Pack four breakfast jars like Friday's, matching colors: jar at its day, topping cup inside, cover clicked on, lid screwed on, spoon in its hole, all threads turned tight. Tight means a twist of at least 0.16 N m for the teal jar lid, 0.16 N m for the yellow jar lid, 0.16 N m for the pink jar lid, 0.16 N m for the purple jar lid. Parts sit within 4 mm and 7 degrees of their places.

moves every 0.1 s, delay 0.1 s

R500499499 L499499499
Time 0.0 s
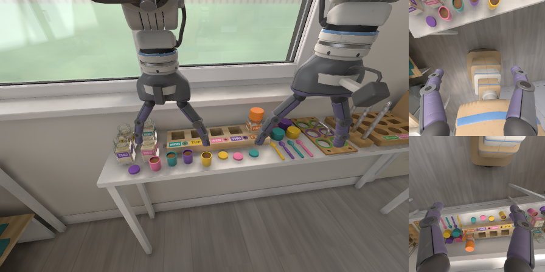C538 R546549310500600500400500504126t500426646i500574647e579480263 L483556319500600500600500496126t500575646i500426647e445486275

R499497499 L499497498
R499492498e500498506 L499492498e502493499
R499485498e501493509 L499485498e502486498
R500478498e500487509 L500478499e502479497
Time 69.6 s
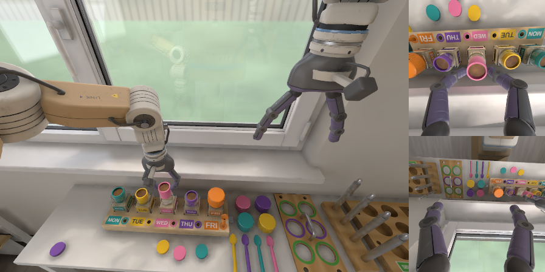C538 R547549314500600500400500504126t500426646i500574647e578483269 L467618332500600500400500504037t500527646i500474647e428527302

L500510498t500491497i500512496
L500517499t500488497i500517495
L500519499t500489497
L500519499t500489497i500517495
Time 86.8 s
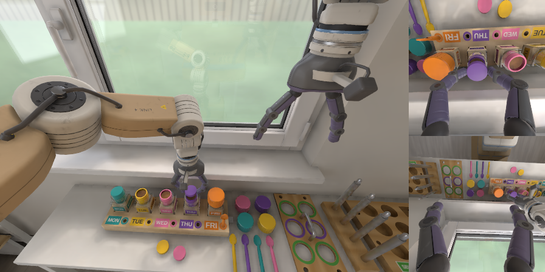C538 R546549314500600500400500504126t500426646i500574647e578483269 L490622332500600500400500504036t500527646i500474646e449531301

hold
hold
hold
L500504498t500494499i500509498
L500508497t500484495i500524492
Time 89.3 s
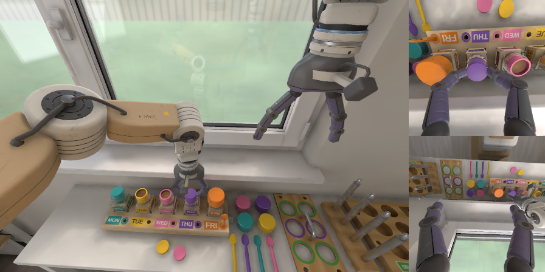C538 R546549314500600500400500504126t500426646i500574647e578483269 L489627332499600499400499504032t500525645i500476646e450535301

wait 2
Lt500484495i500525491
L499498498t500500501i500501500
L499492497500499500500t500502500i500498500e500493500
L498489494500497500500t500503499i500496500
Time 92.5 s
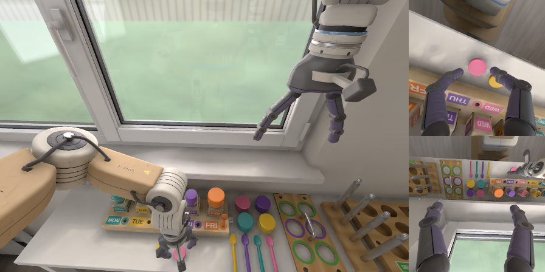C538 R547549315500600500400500504126t500426646i500574647e578483269 L481653297499600500407499462049t500533646i500467646e437555303

L499509500500505500500t500495500i500505500
L500505499500503500500t500495500
L500501499t500495500i500504500
Lt500499500i500501500
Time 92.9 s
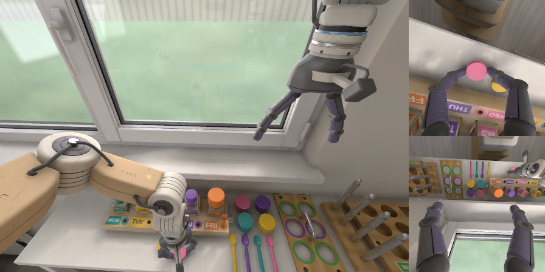C538 R547549315500600500400500504126t500426646i500574647e578483269 L481657297500600500405500469038t500527646i500472646e437558302

Lt500497499i500505499
hold
L499497500t500496499i500506499
L498487504
L496475510
L492462519e488471505
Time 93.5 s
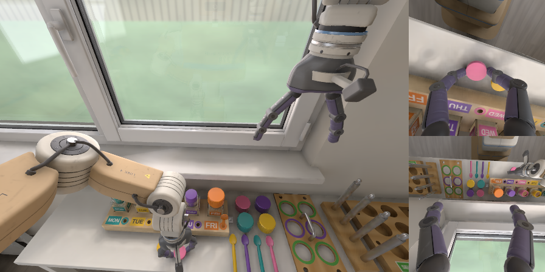C538 R547549315500600500400500504126t500426646i500574647e578483269 L481655298500600500405500469036t500526646i500473646e436556302

L488456526500501500500e487464505
L487452533500503500500
L486455535500506500500
L485456538500511500500
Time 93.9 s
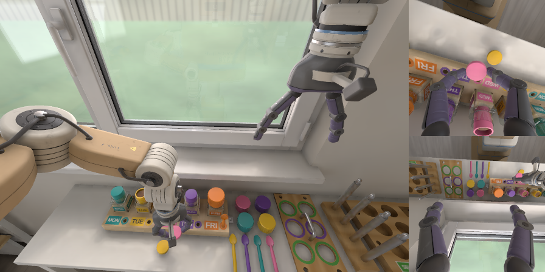C538 R547549314500600500400500504126t500426646i500574647e578483269 L477638308500600500404500471036t500526646i500473646e431542304

L484461538500515501500
L484463539500518501500
L485469536500517500500
L489481527500514500500
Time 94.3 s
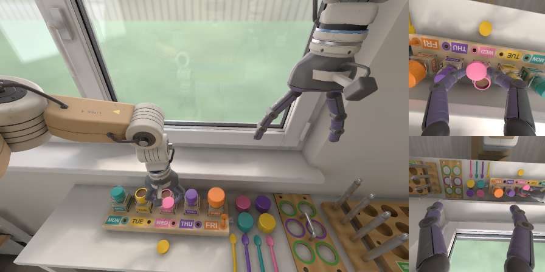C538 R547549314500600500400500504126t500426646i500574647e578483269 L471622324500600500401500489036t500526646i500473646e427530303

L493495517501509500500
L497507507
L498513501500501501500
L500509499
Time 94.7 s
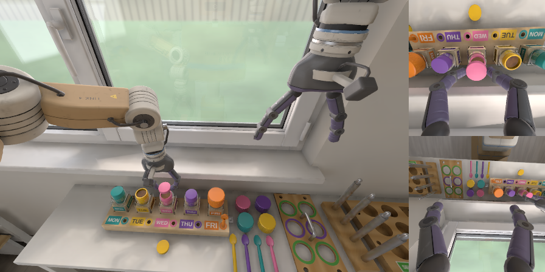C538 R547549314500600500400500504126t500426646i500574647e578483269 L467619333501600500400501503036t500526646i500473646e427528303

hold
L500499498501500500500
hold
hold
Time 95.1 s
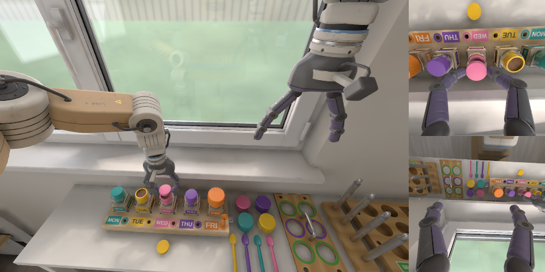C538 R547549314500600500400500504126t500426646i500574647e578483269 L467622333500600500400500503036t500526646i500473646e428530303

hold
L499503499t500489497i500516495
L499508499t500479492i500531487
L499511499t500469485i500544476
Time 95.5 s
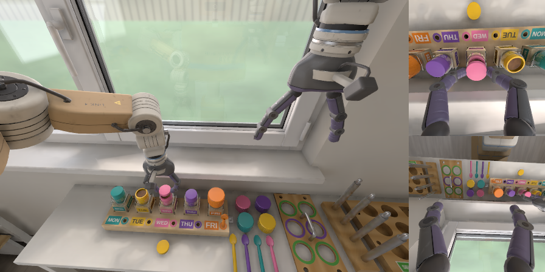C538 R547549314500600500400500504126t500426646i500574647e578483269 L467623333500600500400500503034t500525646i500474646e427530303

L499511499t500469485
L500511499i500544477
L500510499t500470486
L500510498e504504501
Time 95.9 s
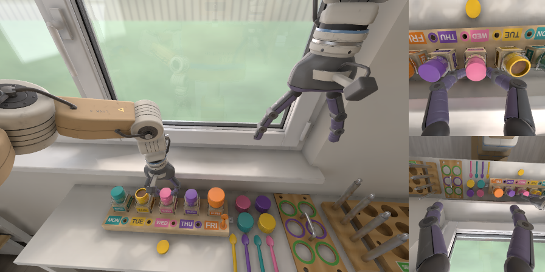C538 R547549314500600500400500504126t500426646i500574647e578483269 L467627333500600500400500503032t500523645i500474645e428533303

L500512498
L500512498
L499510498
L499500498
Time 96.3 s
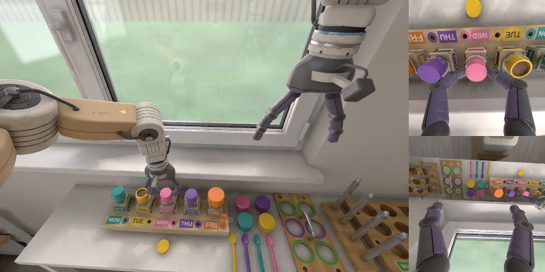C538 R547549315500600500400500504126t500426646i500574647e578483270 L467628334500600501400500503032t500524645i500475645e429534304

L499491498
L499489499
L500490498
L500494497
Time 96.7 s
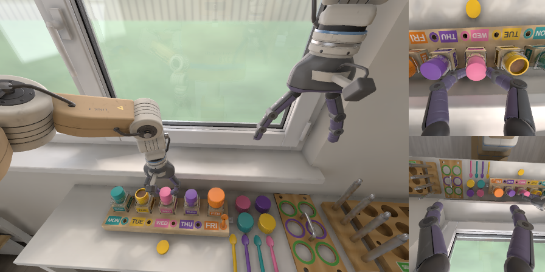C538 R547549315500600500400500504126t500426646i500574647e578483269 L467625333500600500400500504032t500524645i500475645e428532303

hold
hold
hold
L500505499
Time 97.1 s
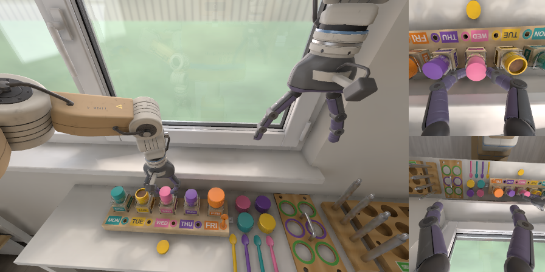C538 R547549314500600500400500504126t500426646i500574647e578483269 L467625333500600500400500503032t500524645i500475645e428531303

L499509498
L499508498
hold
hold
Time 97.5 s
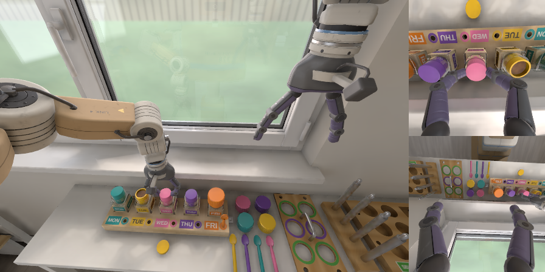C538 R547549314500600500400500504126t500426646i500574647e578483269 L467627333500600500400500503032t500524645i500475645e428533303

L500499499t500477491i500535485
L500497499t500492498i500513497
L500491499t500501500i500499500
L500483499t500503500i500497500
L500475499t500504500i500496500
L500472498t500509500i500492500
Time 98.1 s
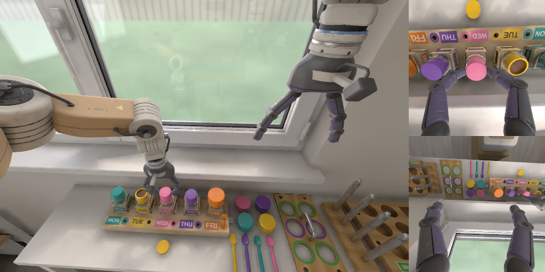C538 R547549314500600500400500504126t500426646i500574647e578483269 L467624333500600500400500503038t500526645i500472646e428531303

L500477498i500494501
L499485499t500505501
L500492499t500502501
hold
